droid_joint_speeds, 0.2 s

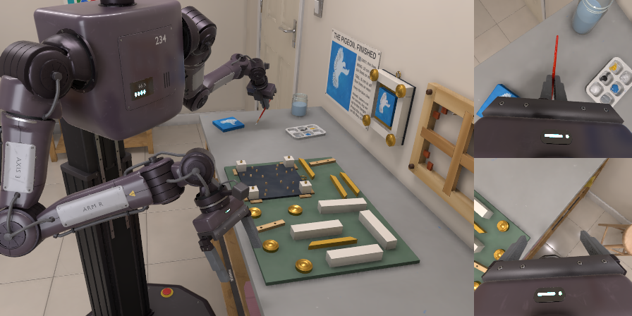R joints 1 24 -37 125 5 -88 39, 440 -95 145, 50 0 -87, 0 -100 0, 110. L joints -28 23 94 75 -47 -59 56, -26 803 90, -4 49 -87, 100 9 0, 4. Torso joints 760. Base. Camera 792 -640 725, -49 73 -47, 83 56 1

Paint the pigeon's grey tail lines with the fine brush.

[0.00, 0.00, 0.00, 0.00, 0.00, 0.00, 0.00, 0.00, -0.22, -0.02, 0.58, -0.28, -0.82, 0.32, -0.38, 0.94, -0.001, 0.000, 0.000, 0.00]
